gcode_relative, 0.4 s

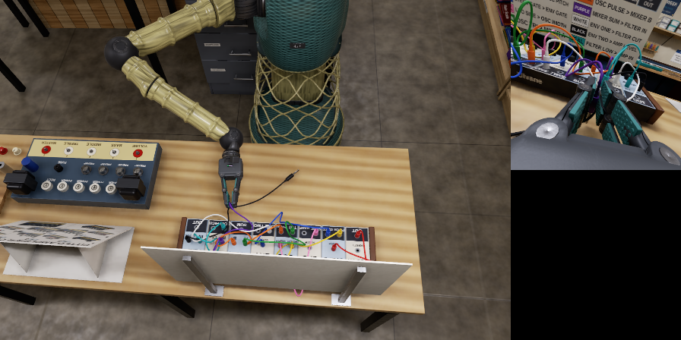R 860 -198 912, 99 9 -12, 9 -100 0, 12. Base. Camera 1381 20 2160, -46 -10 -88, -9 99 -7

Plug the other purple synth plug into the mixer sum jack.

G91 G1 X-4.6 Y-5.5 Z20.0 A0.3 B-1.4 C0.1 S0.0
